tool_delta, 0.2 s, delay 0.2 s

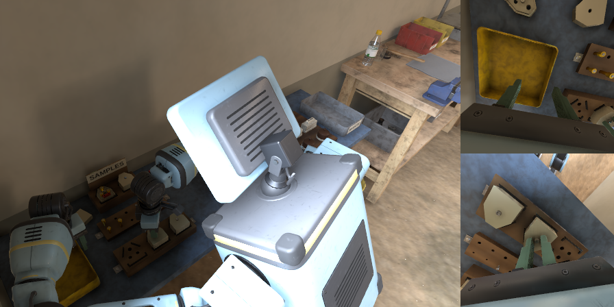R -175 899 588, 0 100 0, 6 0 -100, 15. L -392 876 489, 1 100 0, 74 0 67, 62. Base. Camera 973, 5 68 73, 100 -7 0

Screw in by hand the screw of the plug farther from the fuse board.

R500501500499500432487 L500500500
